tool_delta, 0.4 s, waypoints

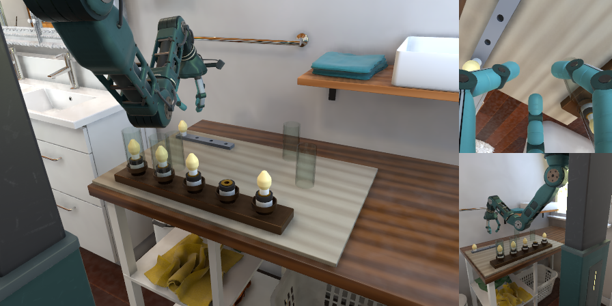R -126 348 1053, 0 100 -1, -41 -1 -91, 42, tips 0 -29 152, 25 15 152, -25 14 152. Base. Camera 528, -2 44 90, 100 4 0

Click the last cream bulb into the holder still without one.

R389402516501499479501t500500500i500500500m500500500 B500500500
